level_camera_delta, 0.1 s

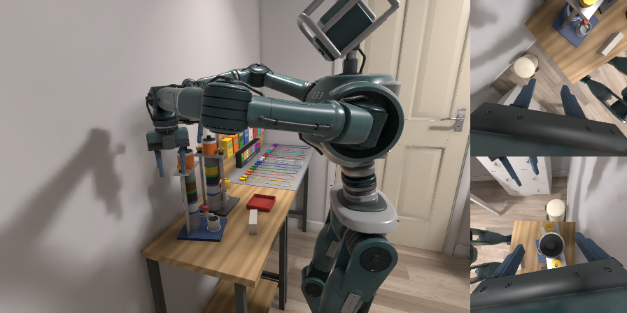R -196 233 936, -8 82 -57, -99 0 13, 100. L -195 270 720, 1 100 0, 97 -1 26, 50. Base. Camera 608, -2 31 95, 100 5 0

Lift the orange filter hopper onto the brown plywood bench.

R499501500500501500500 L501500500 B500500500
